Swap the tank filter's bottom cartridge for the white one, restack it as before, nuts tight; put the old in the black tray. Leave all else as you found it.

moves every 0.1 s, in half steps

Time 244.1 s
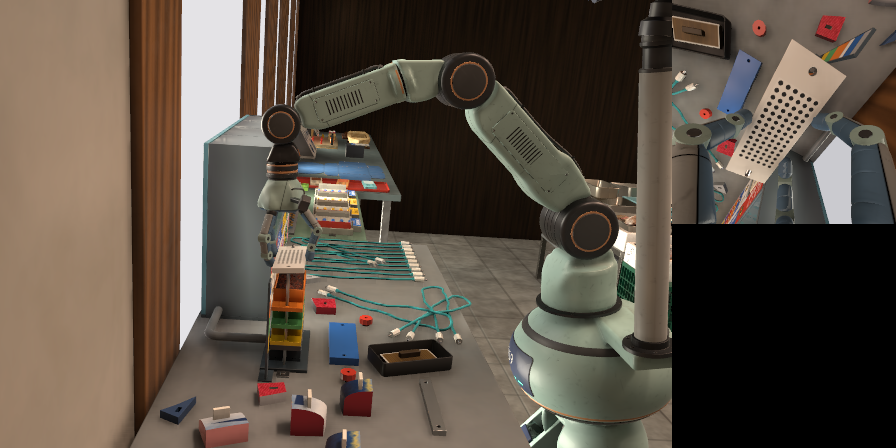C515 R480592554506600496400506501072t500452647i535522646m464523647e559505561

R504544497506500510500
R504536497505500507500
R501526498503500504500
R501512498501500503500
hold
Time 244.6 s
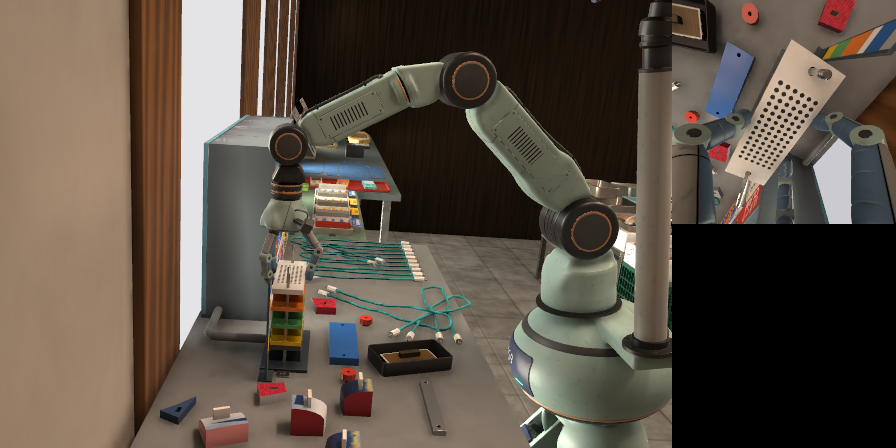C515 R480600554501600500400501501071t500452647i535522646m465522647e560504560

hold
R500502500
Rt500504500i499498500m501497499
Rt500502500i500499500m500499500
Rt500499500i501501500m499501500
Rt500497500i503501500m497502500
Rt500495500i505502500m495502500
Rt500491500i512505500m488505500
Rt500496500i510504500m491504500
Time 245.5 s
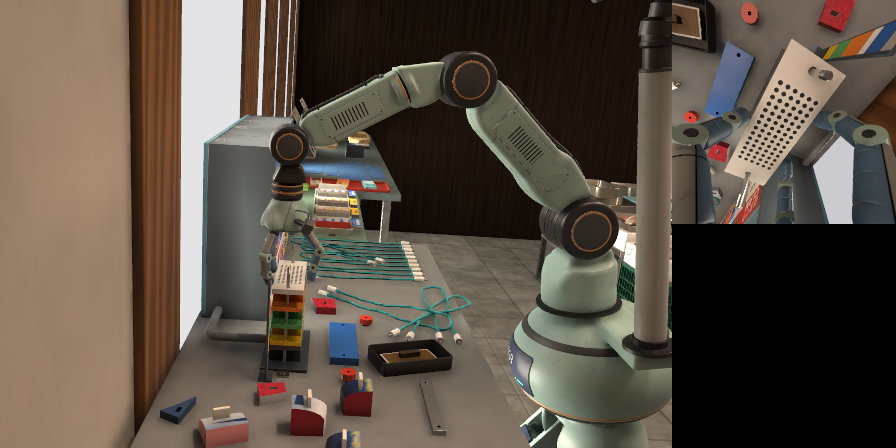C515 R480600554500600499400500501083t500446647i540525646m460525647e560504560

Rt500499500m494502500
R500498500t500498500i506503500m494502500
R500490500
R502476501
R507452499502500501500
